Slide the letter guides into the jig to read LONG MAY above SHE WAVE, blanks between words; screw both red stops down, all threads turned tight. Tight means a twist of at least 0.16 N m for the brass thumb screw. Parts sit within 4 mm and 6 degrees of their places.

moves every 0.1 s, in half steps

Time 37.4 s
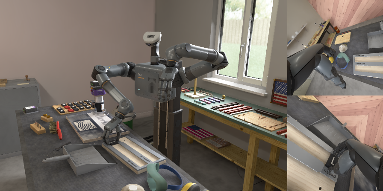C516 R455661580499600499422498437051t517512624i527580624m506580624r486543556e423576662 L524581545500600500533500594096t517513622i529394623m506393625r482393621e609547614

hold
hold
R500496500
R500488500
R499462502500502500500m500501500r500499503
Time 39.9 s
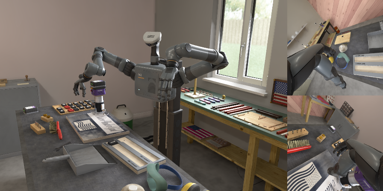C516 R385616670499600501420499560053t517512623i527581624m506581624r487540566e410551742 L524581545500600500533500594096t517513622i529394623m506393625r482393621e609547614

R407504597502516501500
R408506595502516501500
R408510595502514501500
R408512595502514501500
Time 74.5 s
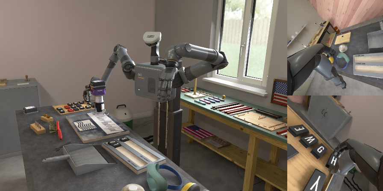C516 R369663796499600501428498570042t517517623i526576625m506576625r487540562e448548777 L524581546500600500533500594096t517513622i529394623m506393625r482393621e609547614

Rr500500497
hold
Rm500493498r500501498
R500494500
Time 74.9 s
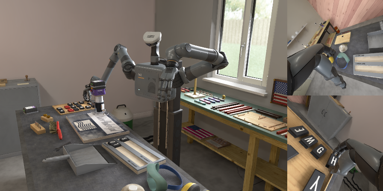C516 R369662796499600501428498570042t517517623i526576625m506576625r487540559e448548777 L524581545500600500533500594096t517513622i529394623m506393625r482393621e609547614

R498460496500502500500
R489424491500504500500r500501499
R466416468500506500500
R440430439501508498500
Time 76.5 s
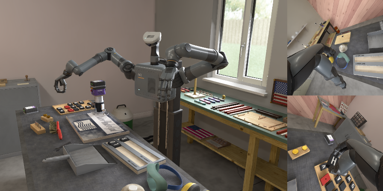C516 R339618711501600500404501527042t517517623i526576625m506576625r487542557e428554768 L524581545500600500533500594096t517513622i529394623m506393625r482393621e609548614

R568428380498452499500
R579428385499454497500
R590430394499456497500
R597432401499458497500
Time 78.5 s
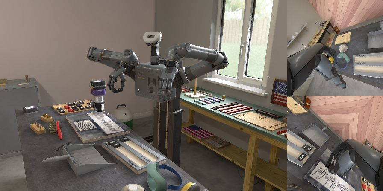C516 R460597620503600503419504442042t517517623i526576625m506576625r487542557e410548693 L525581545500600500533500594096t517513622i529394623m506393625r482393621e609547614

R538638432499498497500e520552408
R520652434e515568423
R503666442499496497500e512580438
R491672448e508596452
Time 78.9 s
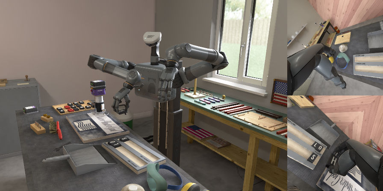C516 R466628606504600505420506441042t517517623i526576625m506576625r487542557e414561675 L524582545500600500533500594096t517513622i529394623m506393625r482393621e609548614

R487658462497496498500e504598469
R486630474e505582482
R490588486498498499500e501550491
R494552494
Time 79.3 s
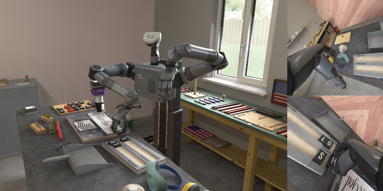C516 R465655600504600504421506439042t517517623i526576625m506576625r487542557e416577670 L524582545500600500533500594096t517513622i529394623m506393625r482393621e609548614

R495522497
hold
hold
hold
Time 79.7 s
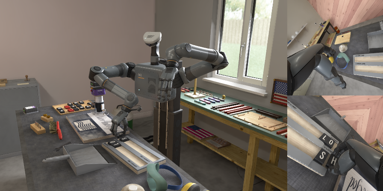C516 R464658599505600504421506439042t517517623i526576625m506576625r487542557e416579670 L524581545500600500533500594096t517513622i529394623m506393625r482393621e609548614

hold
R503506499498498499500
R505512496
R505514496
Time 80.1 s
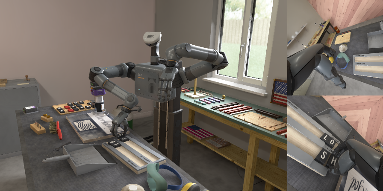C516 R465660599505600503422506438042t517517623i526576625m506576625r487542557e416580669 L524581545500600500533500594096t517513622i529394623m506393625r482393621e609548614

R502510497
R499504494
R497500491499500502500
R502502494494500506500
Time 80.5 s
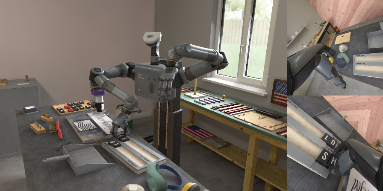C516 R465661598504600503422505438042t516516623i526575625m506575624r487542557e417581669 L524581545500600500533500594096t517513622i529394623m506393625r482393621e609548614

R506502494489500512500
R511502491
R514502486497500505500
R515500481499500502500
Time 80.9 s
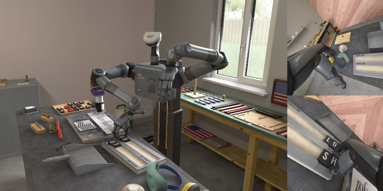C516 R468661595499600498422498438042t516516623i526575625m506575624r487542557e420582665 L524581545500600500533500594096t517513622i529394623m506393625r482393621e609548614

R514500483e516500484
R514500483e516498484 Le500498500
R513500484
R509500489
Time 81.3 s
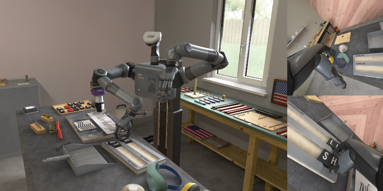C516 R470661592499600498421498438042t516516623i526575625m506575624r487542557e423582662 L524581545500600500533500594096t517513622i529394623m506393625r482393621e609547614

R503502495
R501500498
hold
hold
Rt500507500i500497500m500497500
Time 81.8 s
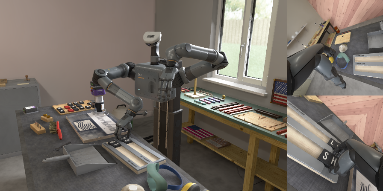C516 R471661591499600498422498438042t516516623i526575625m506575624r487542557e424583662 L524581545500600500533500594096t517513622i529394623m506393625r482393621e609547614

Rt501500500i500499500m500499500
Rt500499500i500501500m500501500
Rt500498500i500502500m500502500
Rt500498500i500502500m500502500
Rt500497500i500503500m500503500
Rt500495500i500504500m500504500r500499503
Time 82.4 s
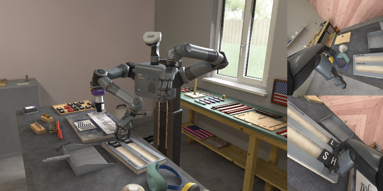C516 R471661591499600498422498438047t516514623i526578625m506578625r487542557e424583662 L524581545500600500533500594096t517513622i529394623m506393625r482393621e609547614

Rr500499505
Ri500502500r500498506
Rt501498500r500499506
R500496500m500501500
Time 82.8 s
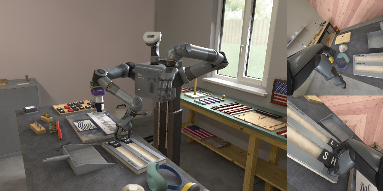C516 R471661591499600498422498438055t516510623i527581625m506581625r487540564e424583662 L524581545500600500533500594096t517513622i529394623m506393625r482393621e609547614

R500488500
R498462499t500501500r500500501
R497426501500498500500t500502500e488460511
R487398501502490501500e477440523
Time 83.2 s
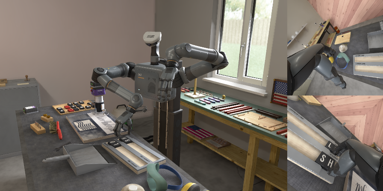C516 R470656591499600498422498438056t517510623i527582625m506582625r487540566e422578663 L524581545500600500533500594096t517513622i529394623m506393625r482393621e609547614

R473382501502478501500e464432543
R460378502502466501500e456432562
R448376506502456501500e450434582
R440380515501454498500e452440598
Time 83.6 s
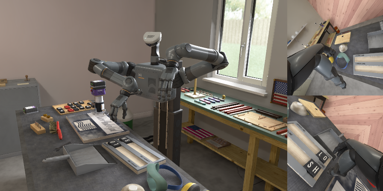C516 R462627591498600498439498421054t517511623i527582625m506582625r487540566e413564675 L525581545500600500533500594096t517513622i529394623m506393625r482393621e609548614

R436386524501454498500
R430398540500456500500
R424412557500460500500
R417434574502464501500
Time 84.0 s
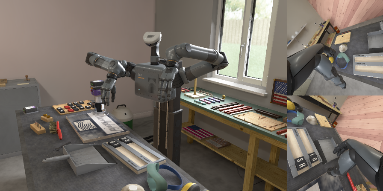C516 R448605599499600498467498406054t517511623i527582625m506582625r487540566e405556701 L524581545500600500533500594096t517513622i529394623m506393625r482393621e609548614

R412458586502468501500e491492640
R408478595502472501500e505496645
R409494598501474498500e518502642
R410506599501476498500
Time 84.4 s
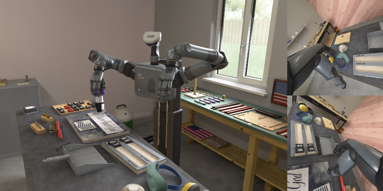C516 R429599619500600497488497401054t517511623i527582625m506582625r487540566e405555732 L524581545500600500533500594096t517513622i529394623m506393625r482393621e609547614

R411514602503478499500
R414520601502480501500
R416526601502480501500
R418528602503480499500
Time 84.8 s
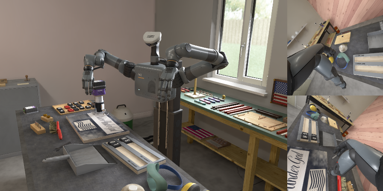C516 R410603640500600497504497400054t517511623i527582625m506582625r487540566e415556755 L524581545500600500533500594096t517513622i529394623m506393625r482393621e609547614

R421530604503480499500
R425534606502478501500
R426536607502478501500
R431538608502480501500
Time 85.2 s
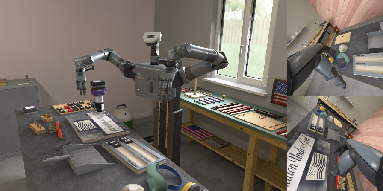C516 R396609660500600497517497401054t517511623i527582625m506582625r487540566e425556766 L524581545500600500533500594096t517513622i529394623m506393625r482393621e609547614

R437540609503480499500
R443540611503480499500e519506518
R446540613502480501500e516508516
R451542617502480501500
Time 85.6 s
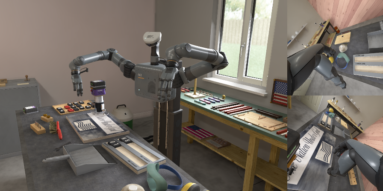C516 R381619686501600498532498405054t517511623i527582625m506582625r487540566e431556771 L524581545500600500533500594096t517513622i529394623m506393625r482393621e609548614

R459544619500480500500
R468544620500482500500
R479544623502482501500
R490544623502482501500
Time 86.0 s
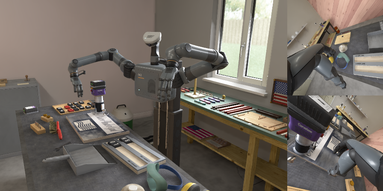C516 R374628712501600497545497411054t517511623i527582625m506582625r487540566e433556773 L524581545500600500533500594096t517513622i529394623m506393625r482393621e609548614

R503542625503484499500
R517544622503488499500
R532550622502490501500
R543558615502490501500e529500517
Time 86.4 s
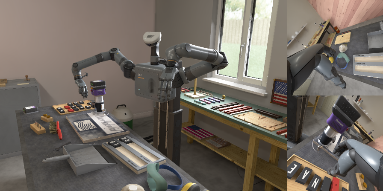C516 R377638739502600498553497415054t517511623i527582625m506582625r487540566e438556775 L524581545500600500533500594096t517513622i529394623m506393625r482393621e609548614

R554570606500492500500e526502515
R553574586e515504510
R546574564503498499500
R531560540
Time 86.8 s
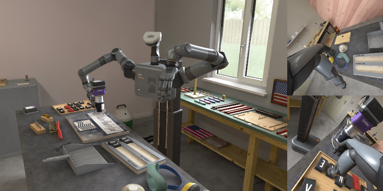C516 R388653758502600498556497417054t517511623i527582625m506582625r487540566e441556778 L524581546500600500533500594096t517513622i529394623m506393625r482393621e609547614

R516540520
R507522507500498500500
hold
R500500500
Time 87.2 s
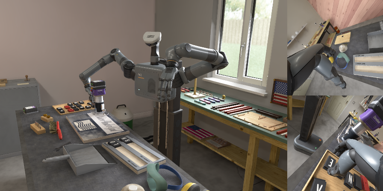C516 R390659761502600498557497418054t517511623i527582625m506582625r487540566e439557777 L524581545500600500533500594096t517513622i529394623m506393625r482393621e609547614

hold
hold
hold
R498506499
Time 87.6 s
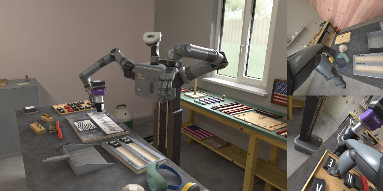C516 R390659761502600498557498418054t517511623i527582625m506582625r487540566e439557777 L524581545500600500533500594096t517513622i529394623m506393625r482393621e609547614

R498514499500502500500
R498518499
R500520500
R499518502
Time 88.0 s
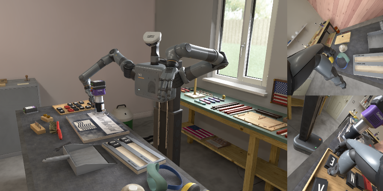C516 R390663761502600498557497418054t517511623i527582625m506582625r487540566e437558776 L524581545500600500533500594096t517513622i529394623m506393625r482393621e609548614

R500514500
R501508498
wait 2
Rt500503500i500497500m500497500
Rt500509500i500495500m500495500
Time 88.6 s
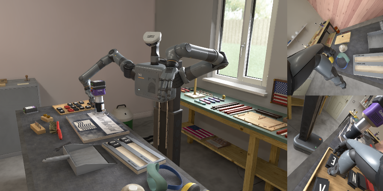C516 R390665761502600498557498418054t517511623i527582625m506582625r487540566e436558775 L524581545500600500533500594096t517513622i529394623m506393625r482393621e609547614

Rt500505500m500495500
Rt500504500i500495500m500495500
Rt500499500i500499500m500499500
Rt500505499i500498499m500498499
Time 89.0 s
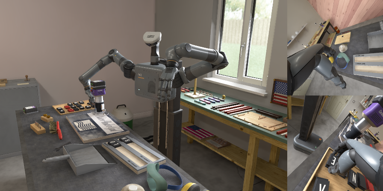C516 R390665761502600498557498418045t517516624i526577625m506577625r487540566e436558775 L524581545500600500533500594096t517513622i529394623m506393625r482393621e609547614

Rt500511498i500496499m500496498r500500497
Rt501514498i500494499m500495498
Rm500494499r500500497
R500490500i499493499m500493499r500500497
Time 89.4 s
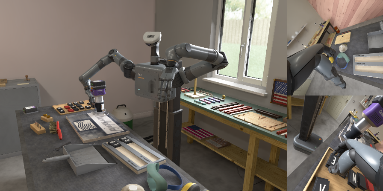C516 R390665761502600498556498418043t517518623i526577624m506577624r487540563e436558775 L524581545500600500533500594096t517513622i529394623m506393625r482393621e609548614

R500474500r500500497
R497444498r500500497
R490418493
R469416475t501513498r500501497
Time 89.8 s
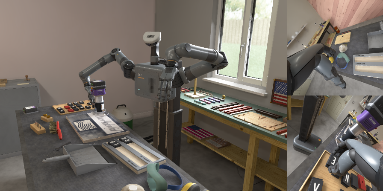C516 R389656760502600498557498418042t517517623i526576624m506576624r487540560e442556778 L524581546500600500533500594096t517513622i529394623m506393625r482393621e609547614

R446428455500498500500
R426450427500496500500
R417468404502494501500r500501499
R431482387502492501500
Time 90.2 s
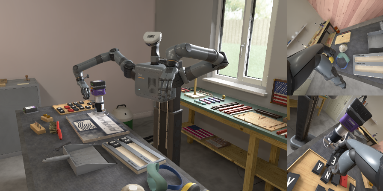C516 R374642746501600499559498419042t517517623i526576624m506576624r487541557e434557774 L524581546500600500533500594096t517513622i529394623m506393625r482393621e609548614

R452486377502488501500
R479486373502486501500
R500486370500484500500
R517486370499482502500
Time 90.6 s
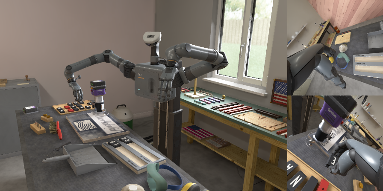C516 R369639719501600500567499425042t517517623i526576624m506576624r487542557e423559766 L524581545500600500533500594096t517513622i529394623m506393625r482393621e609547614

R530486371499482502500
R547486375499482502500
R558488380499484502500
R568488384499484502500
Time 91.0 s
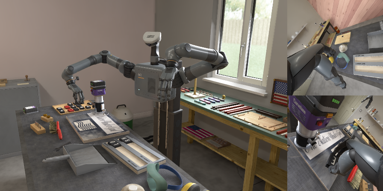C516 R378636692500600500576500435042t517517623i526576624m506576624r487542557e418560760 L524581545500600500533500594096t517513622i529394623m506393625r482393621e609547614

R573488390502484501500
R581488393500484500500e476496465
R585490398499486502500e476492460
R590490404499486502500
